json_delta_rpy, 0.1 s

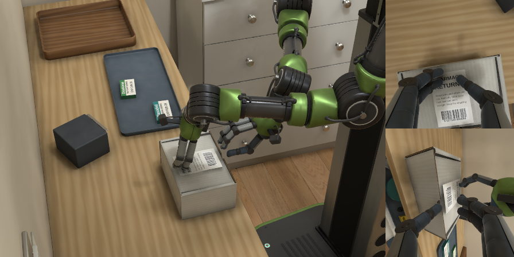R 386 -15 119, 88 -11 -46, 46 -5 89, 28, tips 0 -23 146, 12 22 146, -12 21 146. L 513 -37 109, 28 -4 -96, -38 -92 -7, 24, tips 0 21 146, 12 -20 147, -12 -20 147. Base. Camera 914 980 1114, -30 -71 -64, -91 41 -2

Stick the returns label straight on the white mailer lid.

{"right": {"position": {"x": -3.6, "y": -0.4, "z": -10.4}, "rotation": {"roll": -0.1, "pitch": -0.4, "yaw": -0.1}, "grip": 0.24}, "left": {"grip": 0.21}}
